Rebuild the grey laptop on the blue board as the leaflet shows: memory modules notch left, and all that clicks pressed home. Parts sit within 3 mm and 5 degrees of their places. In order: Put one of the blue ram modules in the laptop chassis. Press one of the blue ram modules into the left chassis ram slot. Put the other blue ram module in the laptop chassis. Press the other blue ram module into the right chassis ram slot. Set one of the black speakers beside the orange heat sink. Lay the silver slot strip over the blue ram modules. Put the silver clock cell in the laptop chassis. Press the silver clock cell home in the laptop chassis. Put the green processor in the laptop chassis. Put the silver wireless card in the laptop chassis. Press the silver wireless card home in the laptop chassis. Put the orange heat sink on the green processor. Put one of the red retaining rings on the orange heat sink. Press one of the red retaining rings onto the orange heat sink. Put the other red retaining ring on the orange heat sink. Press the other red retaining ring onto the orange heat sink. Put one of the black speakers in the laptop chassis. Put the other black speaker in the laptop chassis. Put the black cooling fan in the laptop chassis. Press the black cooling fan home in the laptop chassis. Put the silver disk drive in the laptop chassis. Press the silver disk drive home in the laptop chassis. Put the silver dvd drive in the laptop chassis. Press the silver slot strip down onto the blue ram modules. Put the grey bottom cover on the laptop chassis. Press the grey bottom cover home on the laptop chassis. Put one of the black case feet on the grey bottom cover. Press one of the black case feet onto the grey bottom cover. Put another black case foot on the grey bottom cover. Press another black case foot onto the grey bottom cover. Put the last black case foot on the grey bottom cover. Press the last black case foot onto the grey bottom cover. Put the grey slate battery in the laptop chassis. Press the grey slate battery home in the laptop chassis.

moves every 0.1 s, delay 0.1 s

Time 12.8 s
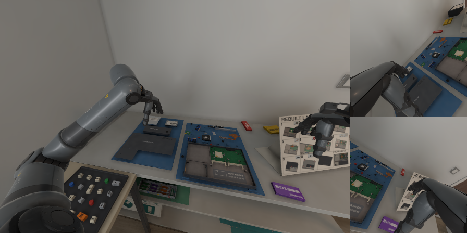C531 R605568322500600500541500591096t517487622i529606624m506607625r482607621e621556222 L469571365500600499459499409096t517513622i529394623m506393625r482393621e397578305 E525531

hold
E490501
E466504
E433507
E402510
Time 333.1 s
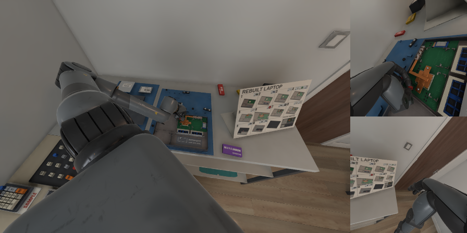C555 R634559276500600500573500568096t517487622i529606623m506607625r482607621e610546178 L501658357489599494440489421000t517463607i524448609m506456565r487459559e414561329 E548555

L483500498498499504500
L484501498498500504500
L485502498498500503500
L487503498498500503500
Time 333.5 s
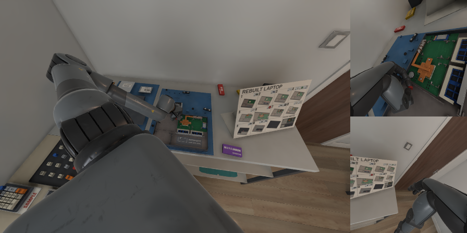C555 R634559276500600500573500568096t517487622i529606623m506607625r482607621e610546178 L494657356484598491441483421000t517463607i524448609m506456565r487459559e413554329 E548555

L488504499498500504500
L489504499
L494502500499500502500
hold
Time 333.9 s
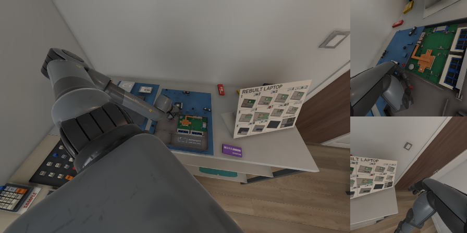C555 R634559276500600500573500568096t517487622i529606623m506607625r482607621e610546178 L488659355479597489442479421000t517463607i524448609m506456565r487459559e413551329 E548555

L500500500500500500500
hold
hold
hold
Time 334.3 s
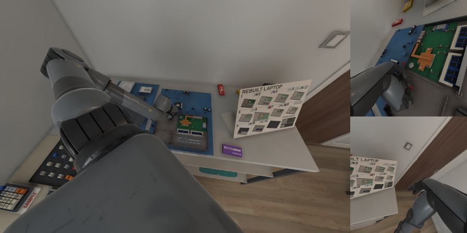C555 R634559276500600500573500568096t517487622i529606623m506607625r482607621e610546178 L487659355478597489442478421000t517463607i524448609m506456565r487459559e413551329 E548555

hold
L500501500
L500503500
L500503500
L500503500t500497499i500502499r500499499
L501501501t500499500i500501500r500499500
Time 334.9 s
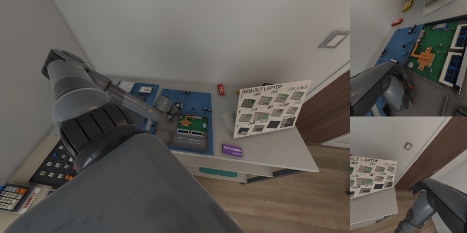C555 R634559276500600500573500568096t517487622i529606623m506607625r482607621e610546178 L488660355478597488442478421000t517463607i524448609m506456565r487459559e413552329 E548555

L502500502t500501500i500499500r500501500
L502499503t500502500r500501501
L502499503t500502500i500498500
L502499503t500503500i500497500
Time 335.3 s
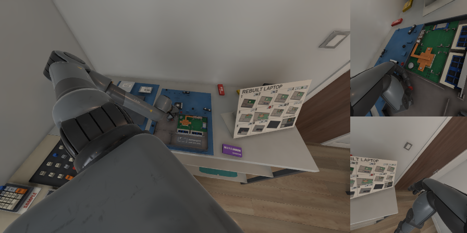C555 R634559276500600500573500568096t517487622i529606623m506607625r482607621e610546178 L488660356478597488442478421000t517465607i524447609m506456565r487459559e413553329 E548555

L502499502t501506500i501492500m500500502r500500501
L502499502t501508500i501490500m500500505r500501504
L502498503t501505500i501491500m500500506r500501506
L501495502501500499500t500502500m500500506
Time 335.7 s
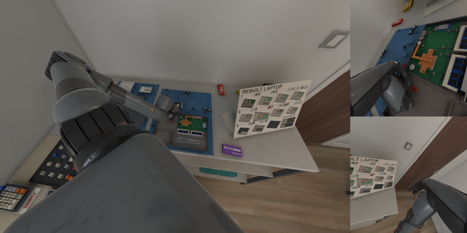C555 R634559276500600500573500568096t517487622i529606623m506607625r482607621e610546178 L489660357478597489442478421006t517470607i525440609m506456567r487459560e414554329 E548555

L500492500502500497500i500498500m500500505r500500504
L499493496505500491500
L498495494508500485500
L497497492508500485500r500500501
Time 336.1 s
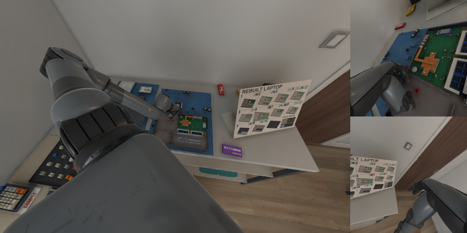C555 R634559276500600500573500568096t517487622i529606623m506607625r482607621e610546177 L489657358485599493441485421010t517472607i526435609m506456574r487460566e412550328 E548555

L498498494507500488500e489502488
L499500497504500493500
hold
hold
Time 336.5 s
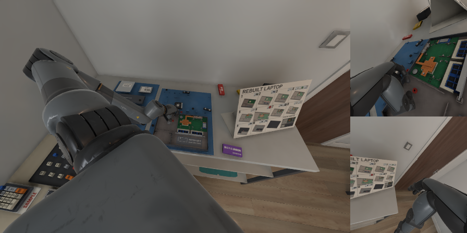C555 R634558276500600500573500568096t517487622i529606623m506607625r482607621e610546178 L490656356502600503440503420010t517472607i526435609m506456574r487460567e408550324 E548555

hold
hold
hold
L500503498t500499500i500501500
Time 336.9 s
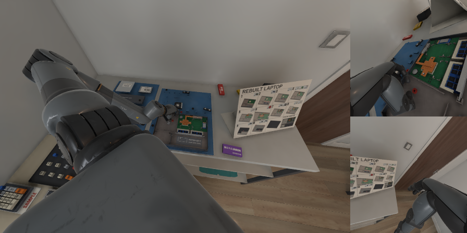C555 R634558276500600500573500568096t517487622i529606623m506607625r482607621e610546178 L489656356502600503440504420010t517472607i526435609m506456574r487460567e407550323 E548555

L501507497499500500500t500497499i500504498m500500498r500500498
L501509498t500499500i500501500m500500501r500499500
L501509499t500497499i500503499m500500499r500500498
L500508499t500501501i500499501m500500501r500500501
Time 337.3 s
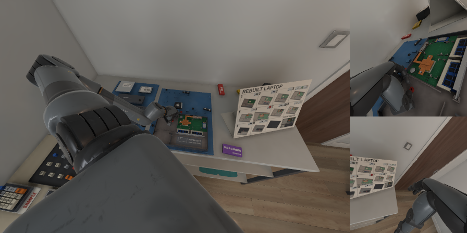C555 R634558276500600500573500568096t517487622i529606623m506607625r482607621e610546178 L490659355502600502440503420007t517470607i525437608m506456574r487460566e407553323 E548555

L500507499
Lm500500501
hold
L500502500
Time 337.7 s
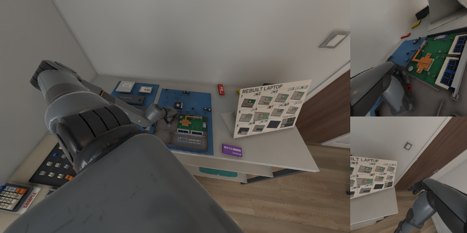C555 R634558276500600500573500568096t517487622i529606623m506607625r482607621e610546178 L490661355502600502440503420008t517470607i525437609m506456575r487460566e407556322 E548555

hold
hold
Lt500498501i500503500
L500501500t500496501i500505500
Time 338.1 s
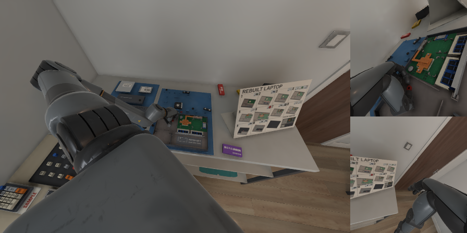C555 R634558276500600500573500568096t517487622i529606623m506607625r482607621e610546178 L490661355502600502440503420008t517470607i525437609m506456575r487460566e407557322 E548555

hold
L499501501i499505500
Lt500498500i500505500
Lt500503500i500501500
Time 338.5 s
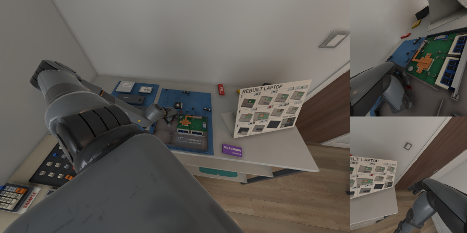C555 R634558276500600500573500568096t517487622i529606623m506607625r482607621e610546178 L490661355502600502440503420002t517467607i525442609m506456575r487460566e406556322 E548555

Lt500500499i500502498m500500499
Lt501498499i500502498m500500497r500500498
Lr500500497
Lt501496500i500503499m500500497
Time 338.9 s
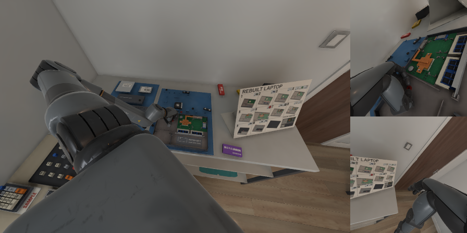C555 R634558276500600500573500568096t517487622i529606623m506607625r482607621e610546178 L490661355502600502440503420002t517468607i525443608m506456573r487460566e406556322 E548555

Lm500500497r500500497
Li500504499m500500497r500500497
Lt500497499m500500497
Lr500499498
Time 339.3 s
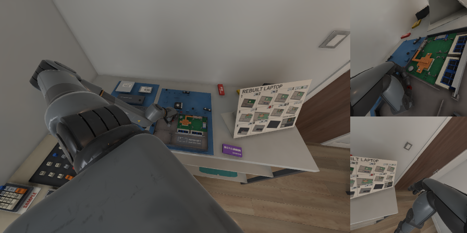C555 R634558276500600500573500568096t517487622i529606623m506607625r482607621e610546178 L490661355502600502440503420001t518467607i525443609m506456569r487460562e406556322 E548555

L500498500
L500493500
L502487500t501495499i500505498
L504485499t501494498i500505497m500500498r500499499
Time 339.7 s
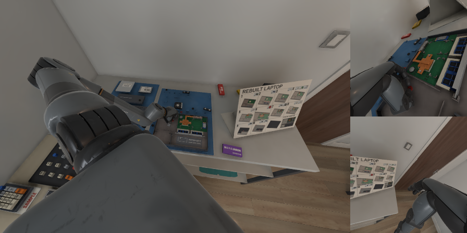C555 R634558276500600500573500568096t517487622i529606623m506607625r482607621e610546178 L490659355502600502440503420001t517467607i525444609m506456568r487459560e407555322 E548555

L510490497i500506497r500499498
L517496495t501493497m500500497
L521500495m500499498r500499498
L521501495500500501500m500499498r500499498
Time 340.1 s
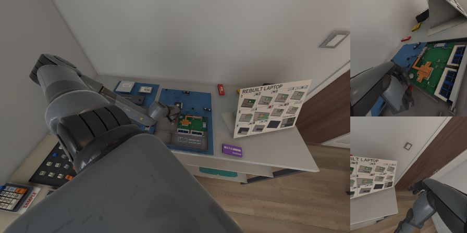C555 R634558276500600500573500568096t517487622i529606623m506607625r482607621e610546178 L495656353502600502440503420000t517467608i525444609m506456566r487458559e408553324 E548555

L518501495
L515501495
L509500497
hold
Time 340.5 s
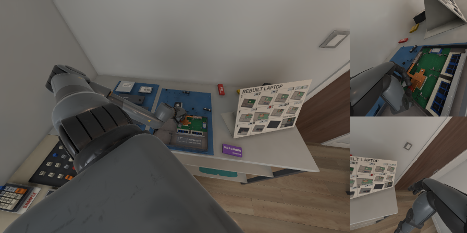C555 R634558276500600500573500568096t517487622i529606623m506607625r482607621e610546178 L503656351501600502440502420001t517467608i525444609m506455564r486457557e410562325 E548555

L500500499500501500500
hold
hold
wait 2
L499501501498499500500
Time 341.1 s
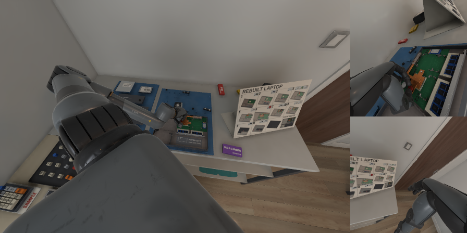C555 R634558276500600500573500568096t517487622i529606623m506607625r482607621e610546178 L503656351501600502439502421001t517467608i525444609m506455564r486457557e410562325 E548555

L499501502496499499500
L499501502495500499500
L499501502495500500500
L500502501
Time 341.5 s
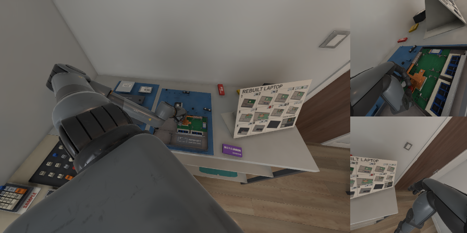C555 R634558276500600500573500568096t517487622i529606623m506607625r482607621e610546178 L503657351502600497440499420001t517467608i525444609m506455564r486457557e411561326 E548555

L500503500
hold
hold
L500500500
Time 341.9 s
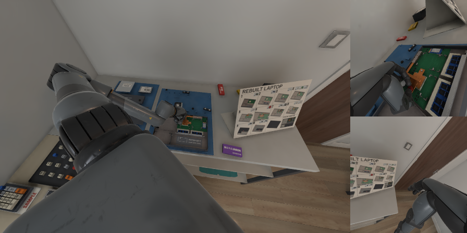C555 R634558276500600500573500568096t517487622i529606623m506607625r482607621e610546178 L503657352502600494440497420001t517467608i525444609m506455564r486457557e411561326 E548555

hold
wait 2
L500501500
L500502500
L500502500
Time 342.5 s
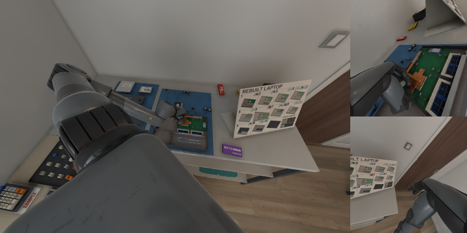C555 R634558276500600500573500568096t517487622i529606623m506607625r482607621e610546178 L503658352502600494440497420001t517467608i525444609m506455564r486457557e411561326 E548555

hold
L500501500
hold
hold
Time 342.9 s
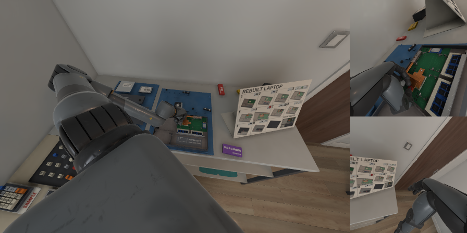C555 R634558276500600500573500568096t517487622i529606623m506607625r482607621e610546178 L503658352502600495440497420001t517467608i525444609m506455564r486457557e411562326 E548555

hold
L500500499t501497499i500504498
Lt500499500i500501500
Lt500501500i500499500
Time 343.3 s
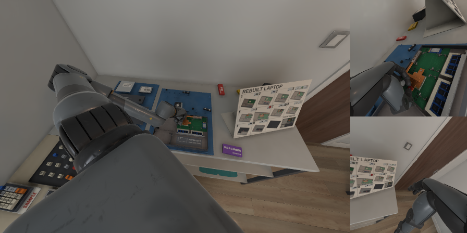C555 R634558276500600500573500568096t517487622i529606623m506607625r482607621e610546178 L503658352502600495440497420001t517467608i525444609m506455564r486457557e411561326 E548555

Lt500502500i500498500
Lt500503500i500497500
Lt500505500i501494500m500500502r500501501
Lt500502500m500501505r500501505
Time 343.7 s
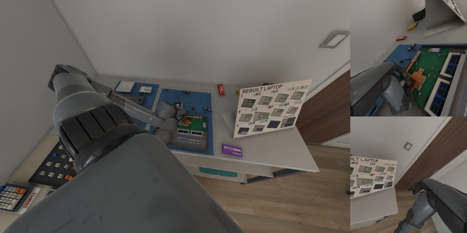C555 R634558276500600500573500568096t517487622i529606623m506607625r482607621e610546178 L503658351502600494440497420004t517469608i525442609m506455564r486457557e411562326 E548555

Lm500501507r500503507
Lm500501507r500502507
Lm500500506r500501505
Lr500500503
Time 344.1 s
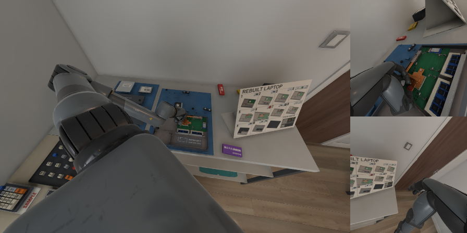C555 R634558276500600500573500568096t517487622i529606623m506607625r482607621e610546178 L503658351502600494440497420007t517470608i525437609m506457572r487460564e411562326 E548555

hold
hold
L501496502501500499500
L503493504501500497500
L506495506502500496500
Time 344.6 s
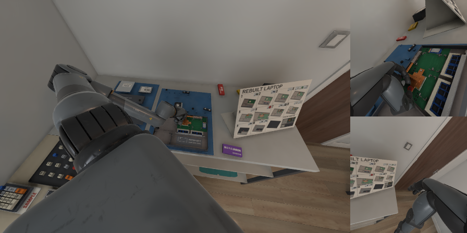C555 R634558276500600500573500568096t517487622i529606623m506607625r482607621e610546178 L503657352503600495440498420008t517470608i525437609m506456574r487460566e411561326 E548555

L507499508503500495500e500507498
L505501505
hold
hold
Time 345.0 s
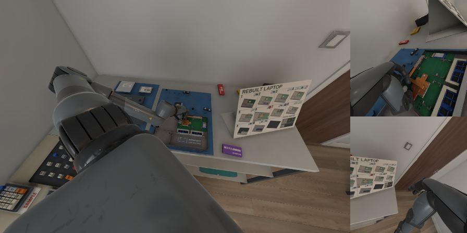C555 R634559276500600500573500568096t517487622i529606623m506607625r482607621e610546178 L506657355508600498440503420008t517470608i525437609m506456574r487460566e411563325 E548555

hold
L500503500
L500507500
L500509500
L499511500
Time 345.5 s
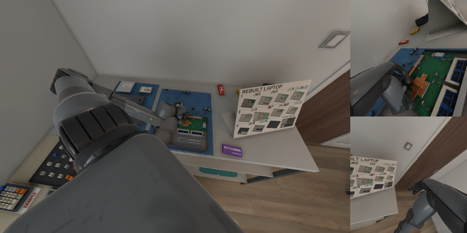C555 R634559276500600500573500568096t517487622i529606623m506607625r482607621e610546178 L506658355508600498440503420007t517470607i525437609m506456574r487460566e411564325 E548555

L499513500
L500515501
L500515501t501501504
hold
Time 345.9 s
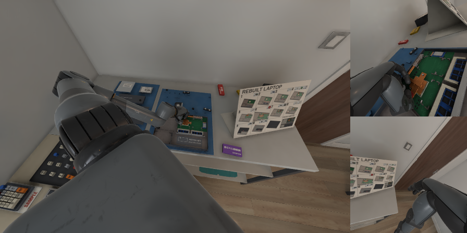C555 R634559276500600501573500568096t517487622i529606623m506607625r482607621e610546179 L506659355509600498440504420006t516469604i525437609m506456574r487460566e412566326 E548555

Lt502502505
Lt502502506
R502501503 L500514501
Lt502502507
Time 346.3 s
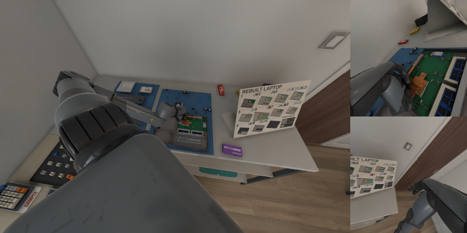C555 R634559276500600500573500568096t517487622i529606623m506607625r482607621e610546179 L506659355509600498440504420006t517469604i525437609m506456574r487460566e412566326 E548555

L500513501t502505507i500498500
L500508501t502506508i500497500
L500501501i500498500
R502501505 L499492501t502507507
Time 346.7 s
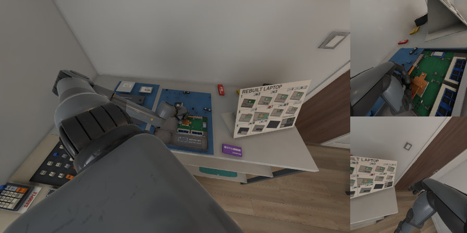C555 R634558276500600500573500568096t517487622i529606623m506607625r482607621e610546178 L506658355508600498440503420008t517470606i526436609m506456574r487460566e412565326 E548555

L499485499
L500482499t501503500
L499484499t499498496
L499491499t499496495
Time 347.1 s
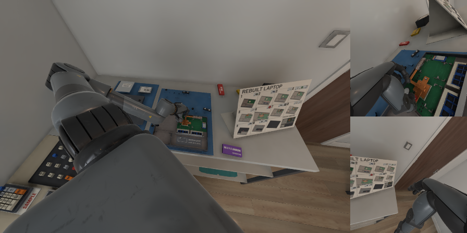C555 R634559276500600500573500568096t517487622i529606623m506607625r482607621e610546178 L506653355508600498440503420014t519476613i526435609m506456574r487460566e410559325 E547555

hold
Lt499498498
hold
hold
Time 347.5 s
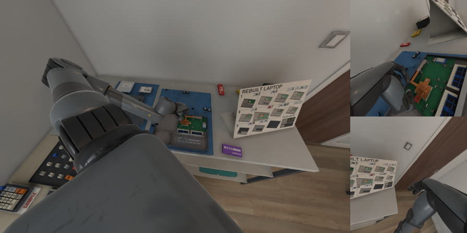C555 R634559276500600500573500568096t517487622i529606623m506607625r482607621e610546178 L506651354508600498440503420011t518473608i526435609m506456574r487460566e410557326 E548555

hold
R500500499 L500500508501505501500t500501500i500501500
L500501517502511501500t501496499i500506498m500500499r500500499
L500502526502517502500t500499500i500502500m500500501r500500501
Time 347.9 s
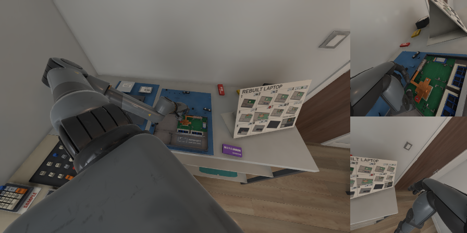C555 R634559276500600500573500568096t517487622i529606623m506607625r482607621e610546178 L506651356508600498438503422010t517472608i526435609m506456574r487460566e411556327 E548555

L499503533502522503500t501495498i500505498m500500499r500500499
L499504535503524502500t499500501i500498501m500500501r500500501
L499506532503522502500
L500509521502514501500t499502501
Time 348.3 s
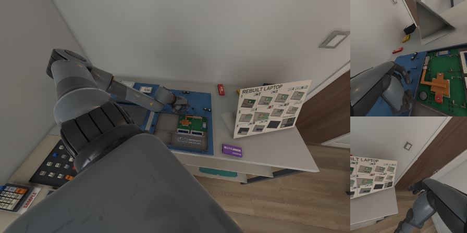C555 R634559276500600500573500568096t517487622i529606623m506607625r482607621e610546177 L505652369504600500417503445005t518469607i525439608m506456574r487460566e415552331 E548555

L500511510501506500500t500501500
L500509502
hold
hold
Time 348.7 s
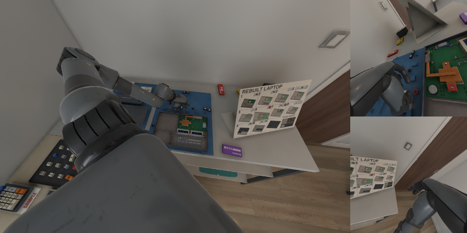C555 R634559276500600500573500568096t517487622i529606623m506607625r482607621e610546177 L505656375503600501410503457008t517470608i525437609m506456575r487460567e419553334 E548555

hold
hold
L500505500
L500510500500500501500
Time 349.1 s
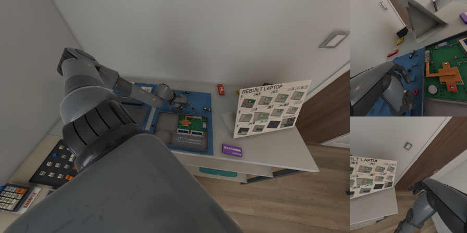C555 R634559276500600500573500568096t517487622i529606623m506607625r482607621e610546178 L505656375503600501410503456008t517470608i525437609m506456575r487460567e419553334 E548555

L500512501
L501512501
L500511500
L500509500
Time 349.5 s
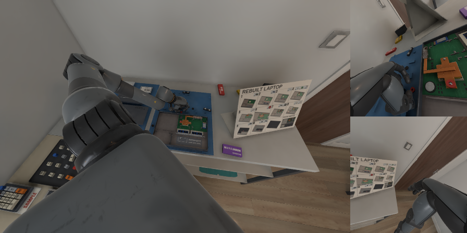C555 R634559276500600500573500568096t517487622i529606623m506607625r482607621e610546178 L505662375502600501410502456008t517470608i525437609m506456575r487460567e420558334 E548555

L500508500
L500507500
L500505500
hold
